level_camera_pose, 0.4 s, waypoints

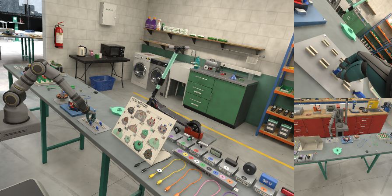R -313 741 1363, 0 100 0, 69 -1 73, 0, tips 12 34 104, 20 46 105, 5 46 105. Base. Camera 773, 5 34 94, 99 -15 0
R422685591500600500569499573000t500500500i500500500m500500500 B500500500

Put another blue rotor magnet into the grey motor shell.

R421675591500600500568500573000t503519492i498490496m499490495
